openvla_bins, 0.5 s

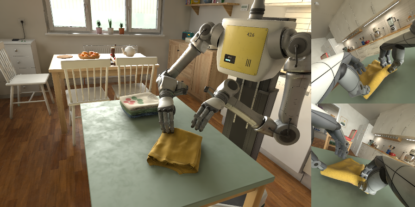R 65 111 856, 9 100 -1, -22 1 -97, 5, tips 17 42 133, 25 62 135, 7 63 135, -11 58 132. L 173 92 830, -47 88 9, 41 13 90, 43, tips 14 -21 134, 25 -81 135, 7 -80 135, -11 -81 132. Camera 489, 5 -91 -41

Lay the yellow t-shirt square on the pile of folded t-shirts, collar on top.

128 128 128 128 128 128 0 128 128 128 128 128 128 128 128 128 128 128 128 122 139 140 123 116 127 112 128 128 128 128 128 128 128 128 128 128 128 128
